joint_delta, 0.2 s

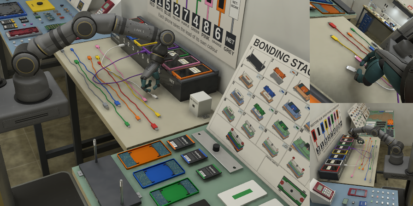R joints 19 53 -3 55 -20 98 162, 475 -242 24, 9 -21 -97, -99 -6 -8, 4, tips 15 27 90, 16 51 92, 5 37 61. Torso joints 476. Base. Camera -149 -1398 802, 41 74 -54, 88 -47 2

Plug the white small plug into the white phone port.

R492489501532479471469506t500496501i499504500m500500501
